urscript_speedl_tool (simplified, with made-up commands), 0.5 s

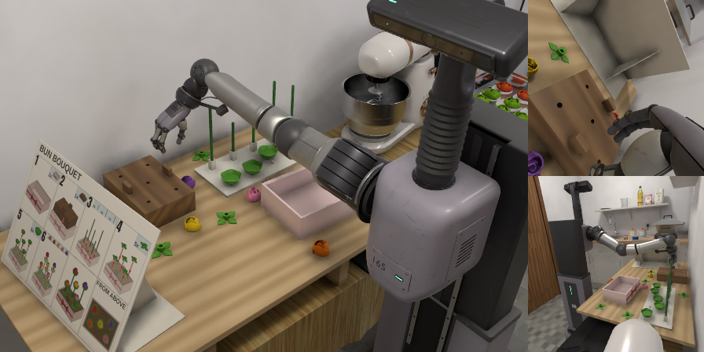R -213 901 1347, -12 98 15, -76 0 -65, 38, tips 13 14 105, 20 64 105, 5 65 105, -8 34 56. Base. Camera 1167, 1 59 80, 100 -2 0

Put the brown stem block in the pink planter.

speedl(in_tool([0.009, 0.001, 0.043, 0.00, 0.00, 0.00]), a=5)
rq_move(136)
set_thumb([0.000, 0.000, 0.000])
set_index([0.000, 0.000, 0.000])
set_middle([0.000, 0.000, 0.000])
set_ring([0.000, 0.000, 0.000])
set_base([0.000, 0.000, 0.000])
